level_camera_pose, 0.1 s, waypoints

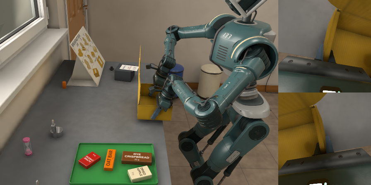R 95 722 1375, -41 91 1, 0 -1 100, 9. L 100 722 1135, -41 91 0, -1 -1 100, 9. Base. Camera 761, 2 46 89, 100 -4 0
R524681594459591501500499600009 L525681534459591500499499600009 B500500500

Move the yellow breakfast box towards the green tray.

R524681593460591501500499600006 L525681533458591500498499600008 B513518500
